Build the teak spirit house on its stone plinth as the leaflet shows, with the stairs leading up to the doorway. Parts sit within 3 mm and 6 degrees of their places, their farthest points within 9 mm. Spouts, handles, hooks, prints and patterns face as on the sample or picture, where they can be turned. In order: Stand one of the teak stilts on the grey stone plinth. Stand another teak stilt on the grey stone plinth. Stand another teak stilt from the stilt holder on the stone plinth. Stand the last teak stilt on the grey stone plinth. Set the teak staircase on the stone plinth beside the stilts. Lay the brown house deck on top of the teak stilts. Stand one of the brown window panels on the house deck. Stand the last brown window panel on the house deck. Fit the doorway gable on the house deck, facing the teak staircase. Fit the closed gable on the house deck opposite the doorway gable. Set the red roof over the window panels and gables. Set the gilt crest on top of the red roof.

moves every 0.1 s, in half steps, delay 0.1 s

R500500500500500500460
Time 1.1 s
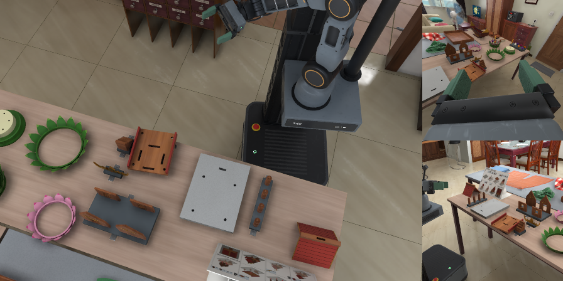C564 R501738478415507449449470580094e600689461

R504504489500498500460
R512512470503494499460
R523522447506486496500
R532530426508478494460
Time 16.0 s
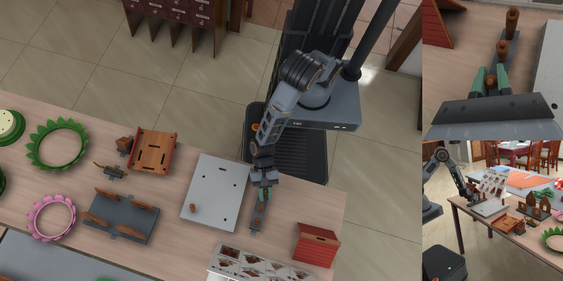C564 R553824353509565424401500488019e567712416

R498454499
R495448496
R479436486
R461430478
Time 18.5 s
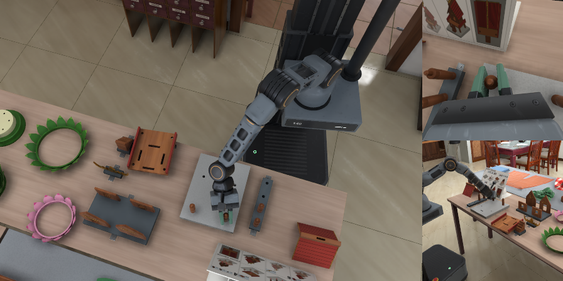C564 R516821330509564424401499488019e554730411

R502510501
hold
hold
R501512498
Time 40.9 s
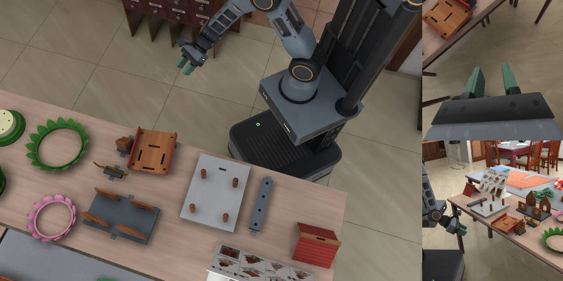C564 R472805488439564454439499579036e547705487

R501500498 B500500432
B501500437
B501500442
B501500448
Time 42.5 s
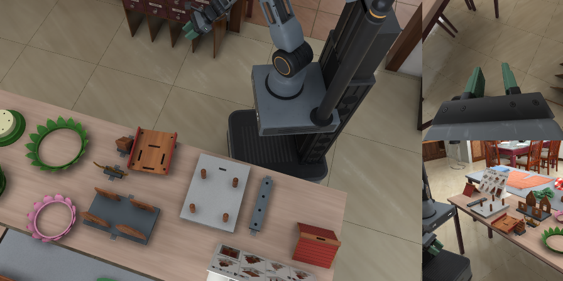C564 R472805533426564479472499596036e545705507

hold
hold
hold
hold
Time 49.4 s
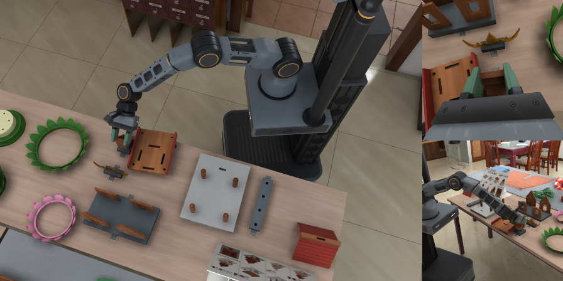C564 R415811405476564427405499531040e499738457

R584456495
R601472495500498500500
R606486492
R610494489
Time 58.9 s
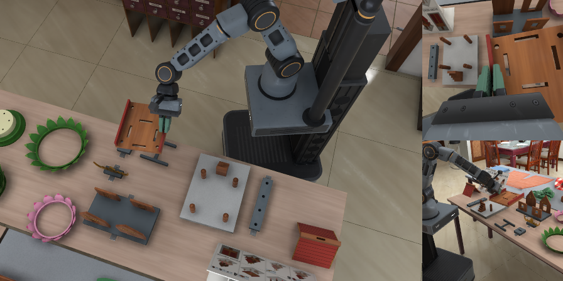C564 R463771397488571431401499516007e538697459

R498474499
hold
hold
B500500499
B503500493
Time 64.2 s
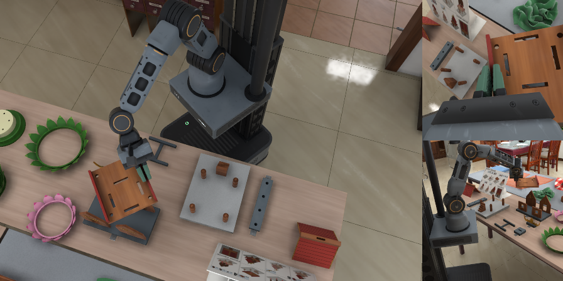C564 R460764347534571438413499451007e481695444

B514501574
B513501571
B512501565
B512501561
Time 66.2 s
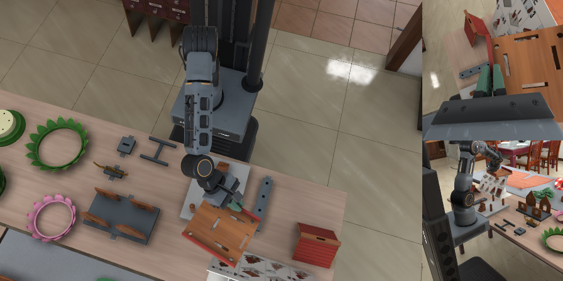C564 R524764329560571463448499414007e495695425

R498472499492514499500
R500456506489522496500
R501454511489530496500
R505480523495534496500
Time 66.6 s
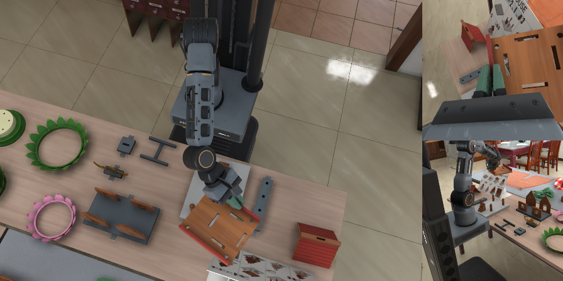C564 R524756330555567449435495424007e495692433

R505510534502534494500
R505530534506534494500
R504536531506536494500
R503540528506536494500
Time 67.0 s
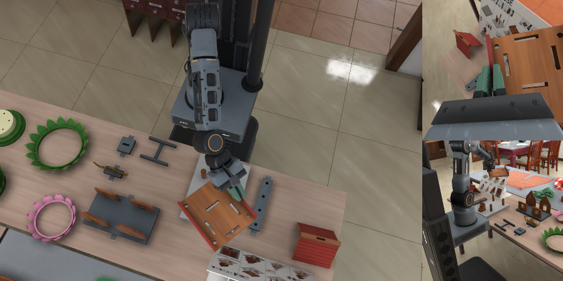C564 R524760336544566440419501441007e496690441

R501540528506536496500
R503540528506536496500
R503542527503536497500
R500546523503536497500
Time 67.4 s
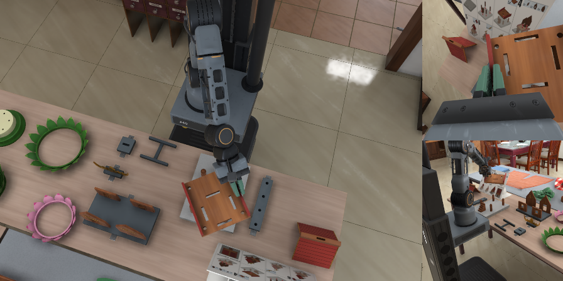C564 R525770343527567431405507469007e497690445

R499550521504536499500
R499552516504536501500
R497556514503536503500
R496562511502536505500
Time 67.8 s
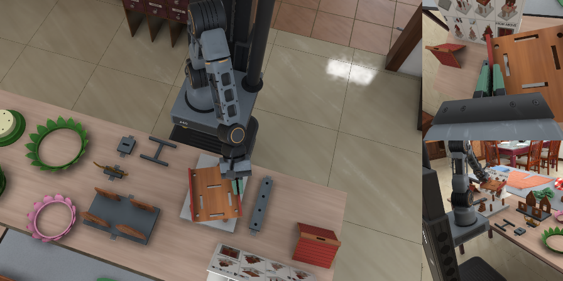C564 R525780346511569429401508493007e499690443

R495564509502536507500
R495568507501534509500
R494570506501532511500
R496560505501522509500
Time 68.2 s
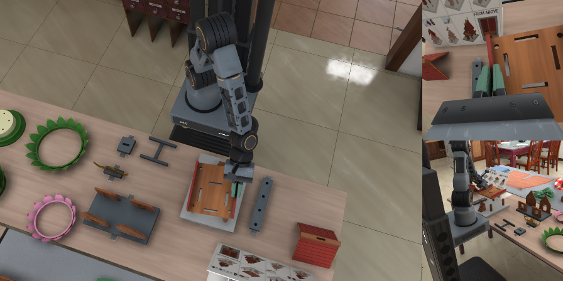C564 R524794348488570430402504520007e506693432

R499544502502510507500
R497524501
hold
hold
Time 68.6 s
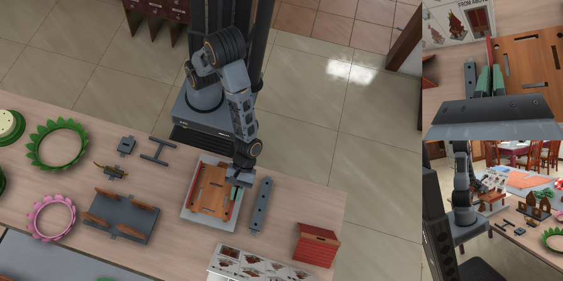C564 R523802348481570431404500527007e511698424

hold
R500508500
R502518501503500503500
R502522501
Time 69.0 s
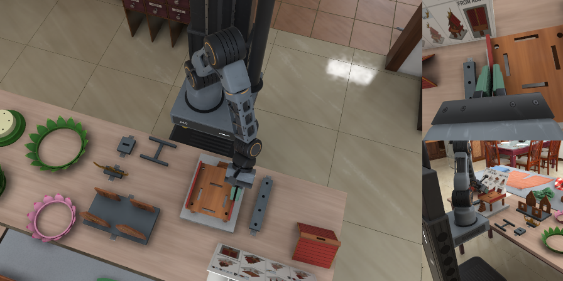C564 R523804348481570431404500527007e512698423

R499520502
R499518502
R499516502
R500512500
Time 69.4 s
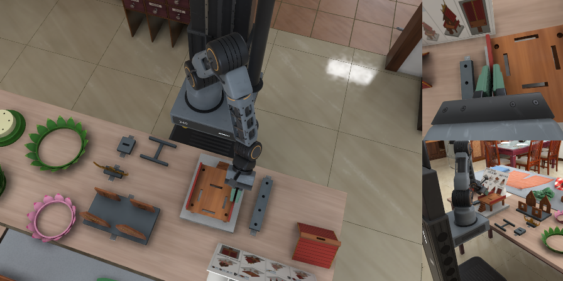C564 R523808348480570432404499527007e514700419

hold
hold
R500508500
R498512499
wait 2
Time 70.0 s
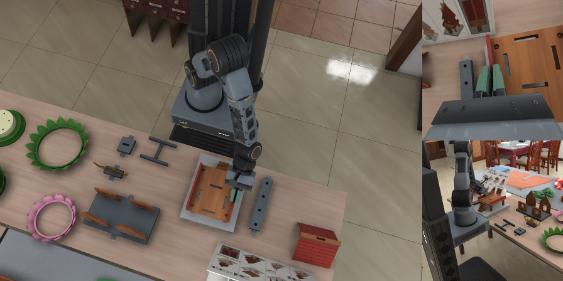C564 R523808348480570432404499527007e514701419

R500506500
R500502500501500498517
R500500500
hold
hold
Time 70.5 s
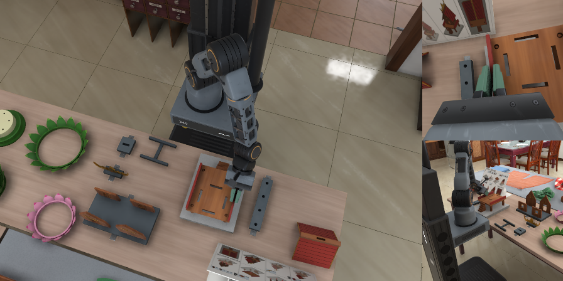C564 R523808348480570432404500527010e514701419

hold
hold
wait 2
R503482510
R503462516500500500506
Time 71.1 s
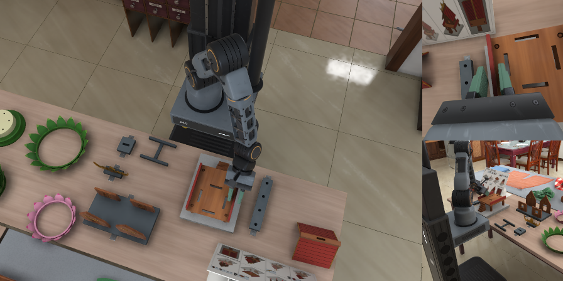C564 R523808348480571432404500527024e514700419

R495448515500506500500
R480446508500514500500
R453458501502524501500
R429472497502532501500
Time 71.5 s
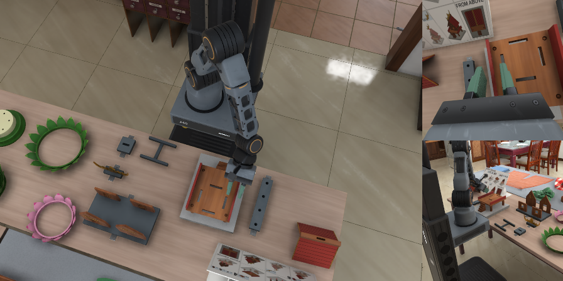C564 R521797351476571434406500534030e508695429

R422484492500536500500
R424492495500538500500
R429496497500538500500
R434498496500536500500
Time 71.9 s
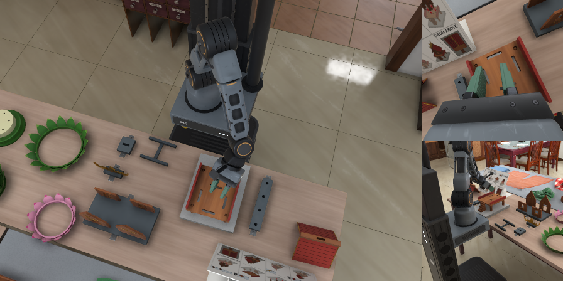C564 R504794349459571443418500558030e505695428

R436500497500536500500
R437502497502536501500
R437502497501538498500
R439504498501538498500
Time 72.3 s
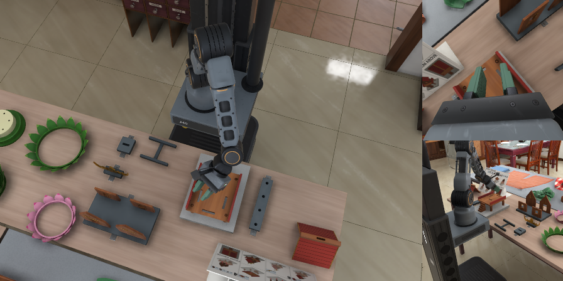C564 R490794348446572457437499578030e503696424

R441504499500536500500
R441504499500536500500
R441504499500538500500
R441504499500538500500
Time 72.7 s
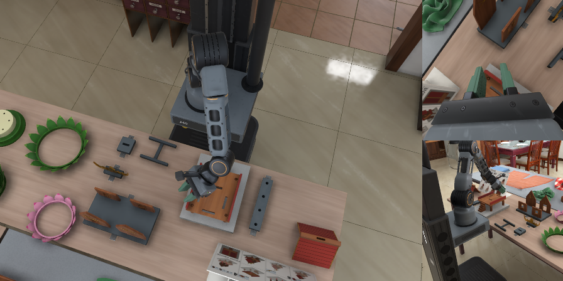C564 R477795348437573473461500592030e500699418

R441506499500536500500
R439506498500536500500
R439508498500536500500
R437508497500536500500
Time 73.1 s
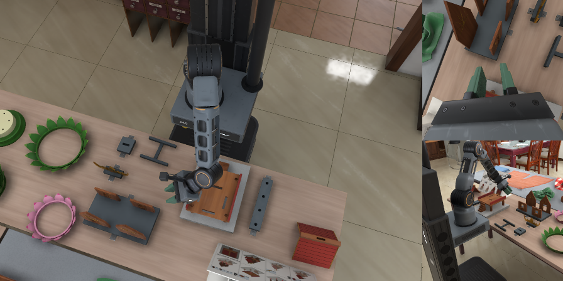C564 R464797347432573492488500599030e495703411

R435512499500536500500
R433516498498536499500
R431522497498534499500
R436530497500532500500
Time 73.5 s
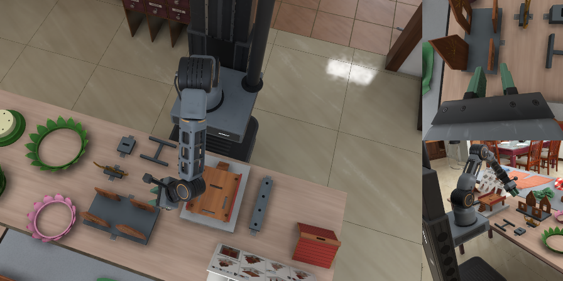C564 R452799346433574508512500599030e491707406

R454536499500524500500
R477536500500514500500
R494520500500506500500
hold
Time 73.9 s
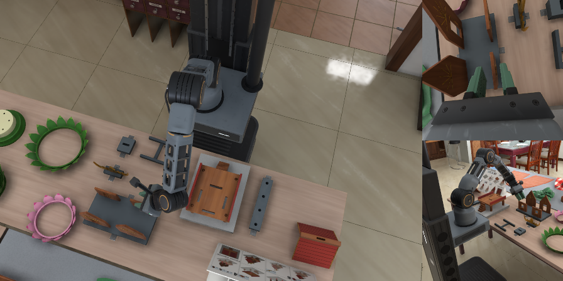C564 R442807346436574520530500595030e484715398

hold
hold
R496514501
R490528503498500499500
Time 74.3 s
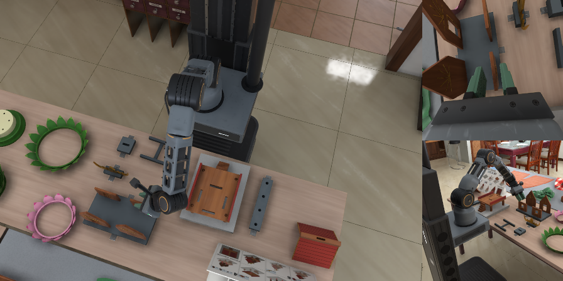C564 R442807345436574520531500595030e484715398

R488536504
R488538504498498499500
R488536504
R490528503
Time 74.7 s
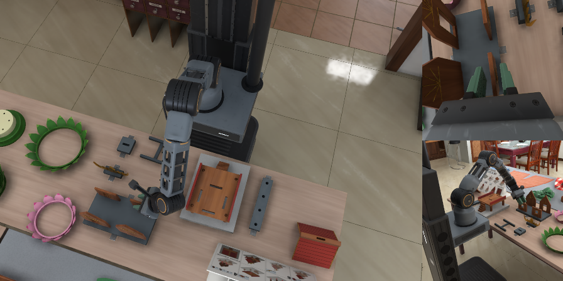C564 R439815346436574519530501595030e483719396

R495514502
hold
hold
R502500501500500500470
hold
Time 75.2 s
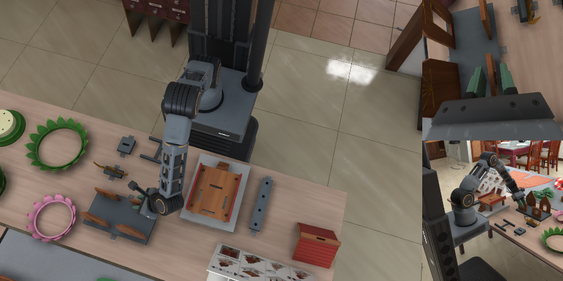C564 R438818347436574519530501595030e482720394

hold
hold
hold
hold
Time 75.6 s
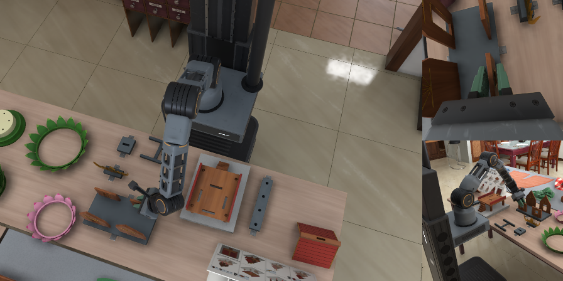C564 R438818347436574519530501595014e482720394

hold
hold
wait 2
R498482499
R499466497
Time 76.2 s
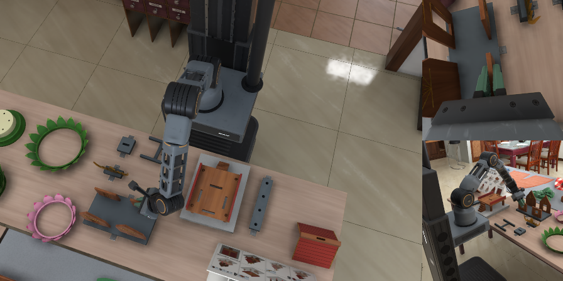C564 R438818347436574519530501595006e482720395

R503454499500492500500
R504450499500482500500
R511444499500474500500
R520444498500468500500
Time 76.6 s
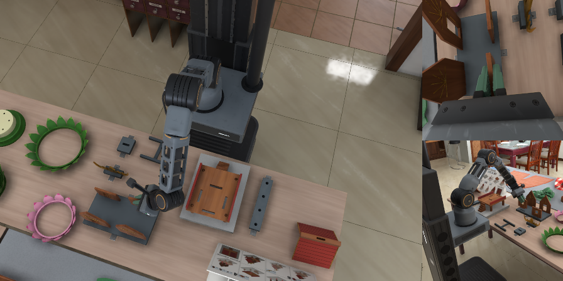C564 R439807346435574513521501598006e484712401

R528450497502464501500
R534456499502462501500
R538464500500464500500
R540468501500464500500
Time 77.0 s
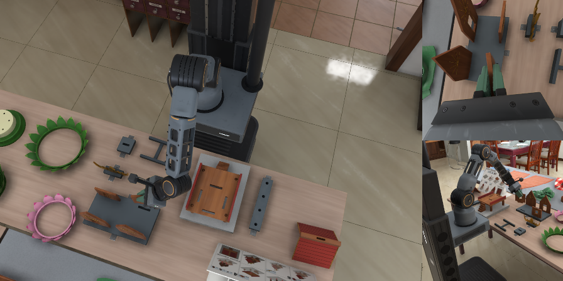C564 R445797346433574496494501600006e488703411

R542472502500462500500
R542478502500462500500
R544480501500464500500
R544482501500464500500
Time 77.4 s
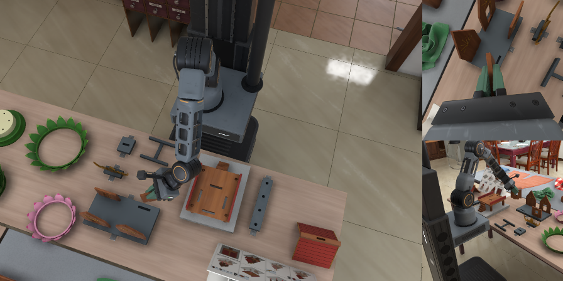C564 R454792347436574477467501594006e492697421

R544486502501464498500
R544488502501464498500
R546488501500464500500
R548488502500464500500
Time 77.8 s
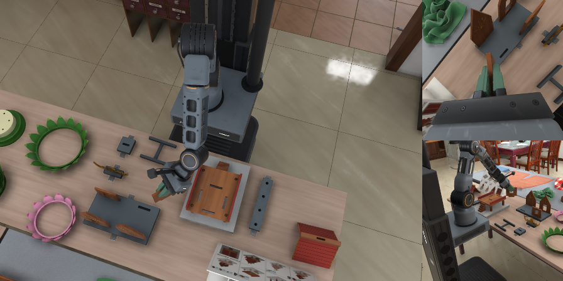C564 R464788348445574461443500582006e494694429

R549490504500462500500
R549490504500462500500
R552492503500464500500
R554494504501464498500
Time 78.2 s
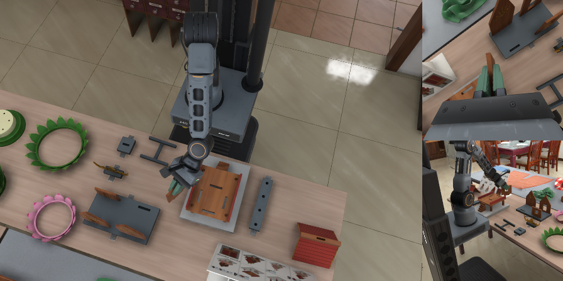C564 R474786349456574449424500565006e495692435

R557500505501464498500
R559504506498464499500
R553516506500468500500
R540526506500474500500
